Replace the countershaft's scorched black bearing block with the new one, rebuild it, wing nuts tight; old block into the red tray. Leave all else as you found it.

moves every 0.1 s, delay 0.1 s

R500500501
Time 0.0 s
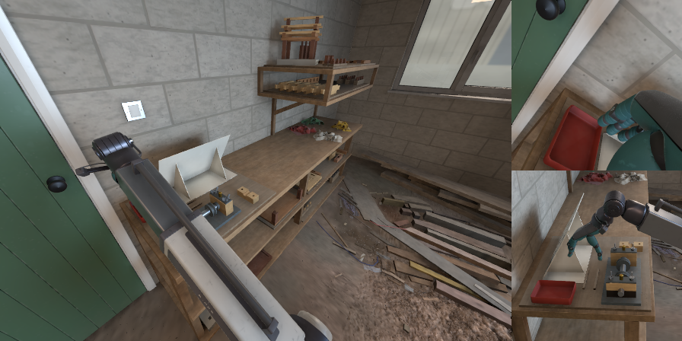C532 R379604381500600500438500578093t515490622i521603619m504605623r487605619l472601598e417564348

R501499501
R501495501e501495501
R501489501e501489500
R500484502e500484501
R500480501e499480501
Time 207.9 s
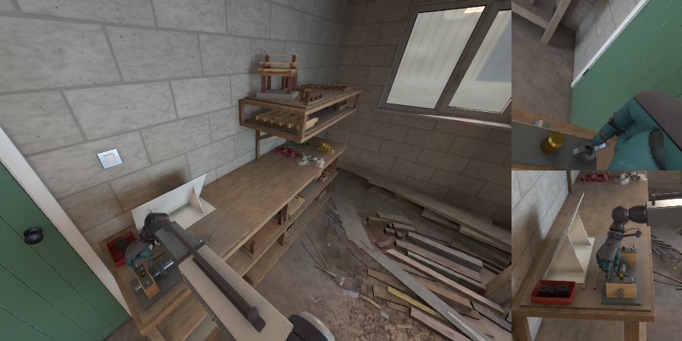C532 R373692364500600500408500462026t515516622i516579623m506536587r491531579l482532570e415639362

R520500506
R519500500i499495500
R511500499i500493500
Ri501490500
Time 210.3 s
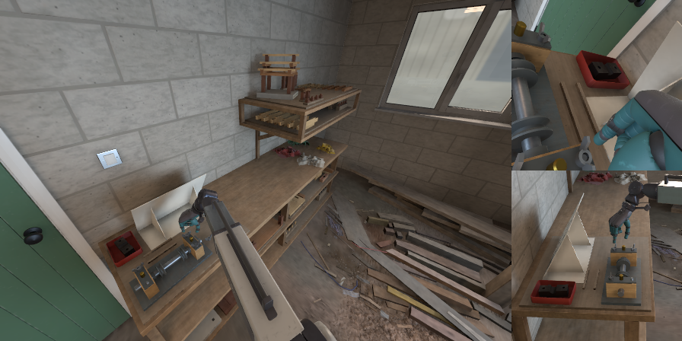C532 R416685402500600499400500504029t515514622i515581623m506536587r491531579l482532570e455633384

R522537521500513499500
R517546516500512499500
R516547515501512499500
R513539511501510500500
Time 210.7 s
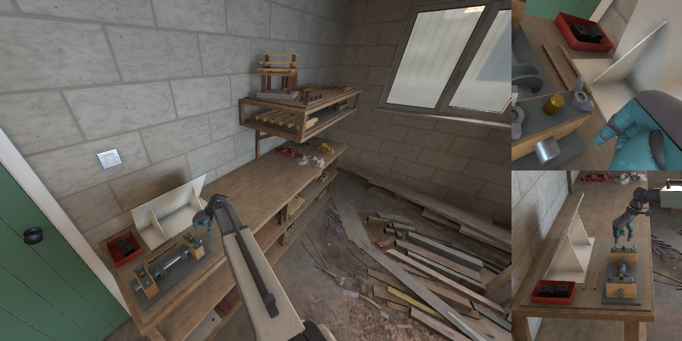C532 R426698412500600499403500523029t515514622i515581623m506536587r491531579l482532570e464643387

R509529508501507500500
R505515505500504500500
R502506502
hold
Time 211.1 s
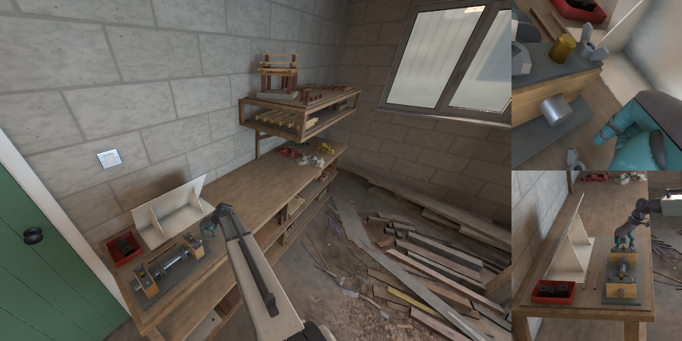C532 R430710415499600500406500534029t515514622i515581623m506536587r491531579l482532570e467654387

R499500500
hold
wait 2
R499500500
hold
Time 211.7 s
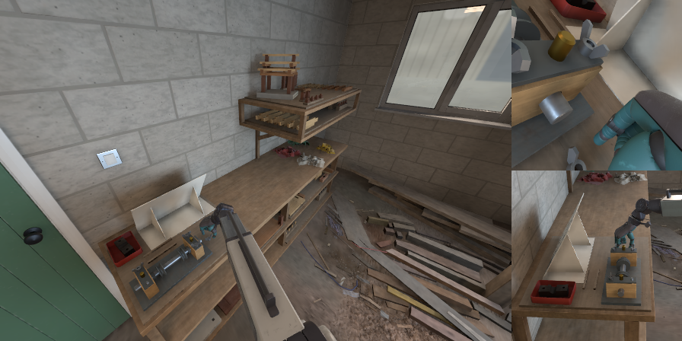C532 R430710415500600500406500534029t515514622i515581623m506536587r491531579l482532570e467654387

hold
hold
R499509500t500504500i500502500
R499517500501500499500t500507500i500498500
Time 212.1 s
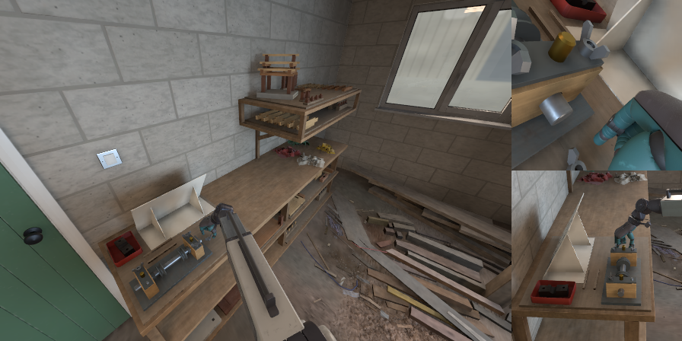C532 R430710415500600500406500534029t515514622i515581623m506536587r491531579l482532570e467654387

R499517500t500510500i500494500
R500510501t500509500i500492500
R500505501i500492500
Rt500504500i500493500
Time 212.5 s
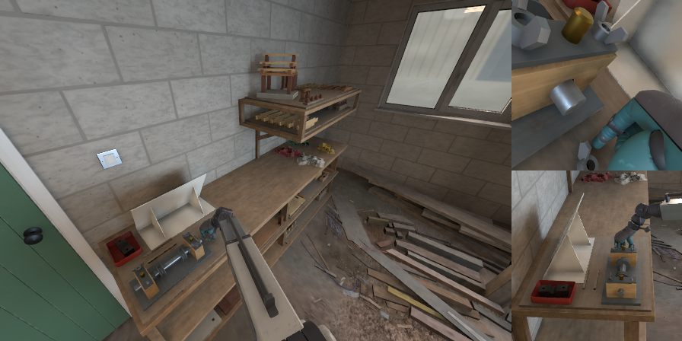C532 R430716415500600501406500534016t515524622i516575623m506536587r491531579l482532570e466659387

Rt500506500i500492500
Rt499509500i500491499
Rt500511499
Rt500505499i501495499
